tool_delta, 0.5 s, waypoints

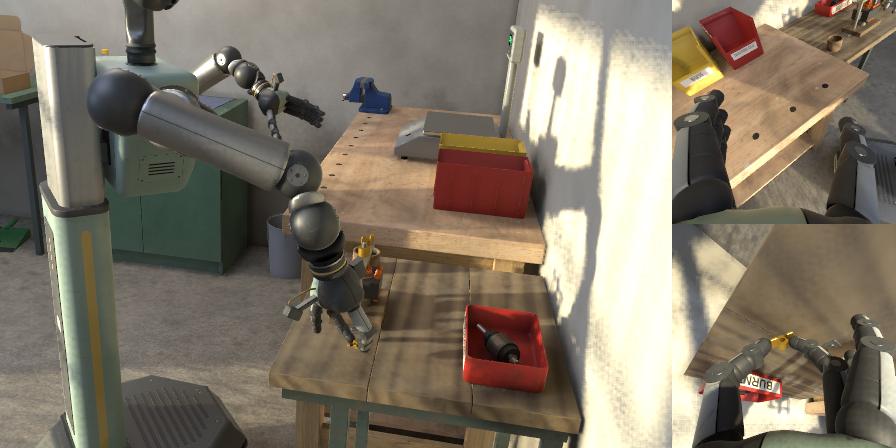R 62 576 961, 32 93 18, -59 5 80, 19, tips 0 -24 145, 23 80 144, 0 13 148, -23 82 144. L -82 415 1793, 67 48 -56, -72 25 -65, 126, tips 0 76 145, 23 -74 147, 0 -74 147, -23 -74 147. Camera 621, 2 36 93, 100 -5 0

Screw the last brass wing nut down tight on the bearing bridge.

R470478497513552457485t500506498i500500500m500486494r500500500 L499499500500500500500
